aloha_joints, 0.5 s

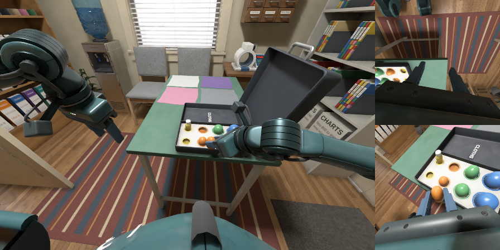R joints 69 48 -72 136 -130 67 47, 414 -50 98, 53 50 -69, 67 -74 -2, 28. L joints 123 70 -100 132 -75 92 -133, 344 252 168, 17 -4 -98, 26 97 1, 60. Torso joints 262. Base. Head 6 40. Camera 114 8 419, 76 7 -65, 10 -100 0
[2.146, 1.222, -1.740, 2.302, -1.312, 1.603, -2.326, 0.54, 1.212, 0.831, -1.260, 2.376, -2.271, 1.172, 0.822, 0.26, 0.262, 0.000, 0.000, 0.000, 0.098, 0.701]

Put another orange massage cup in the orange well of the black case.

[2.146, 1.222, -1.740, 2.303, -1.312, 1.603, -2.326, 0.54, 1.232, 0.586, -1.276, 2.137, -2.450, 1.404, 1.071, 0.24, 0.262, 0.000, 0.000, 0.000, 0.098, 0.702]
